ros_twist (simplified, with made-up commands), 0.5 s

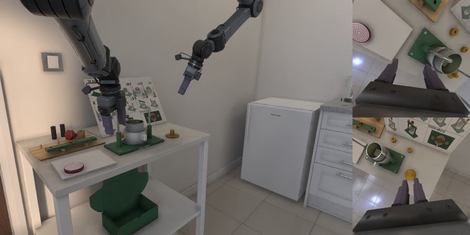R 196 -233 219, 35 24 -91, 57 -82 0, 17. L 189 119 121, 12 -17 -98, 37 -91 20, 67. Base. Camera -475 495 334, 68 -70 -24, -72 -70 1

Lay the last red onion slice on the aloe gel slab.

right_twist: {linear: {x: 0.000, y: 0.000, z: 0.000}, angular: {x: 0.00, y: 0.00, z: 0.00}}
right_gripper: {position: 0.017}
left_twist: {linear: {x: -0.014, y: 0.170, z: -0.060}, angular: {x: 0.02, y: -0.42, z: -1.31}}
left_gripper: {position: 0.067}
cmd_vel: {linear: {x: 0.000, y: 0.000}, angular: {z: 0.000}}
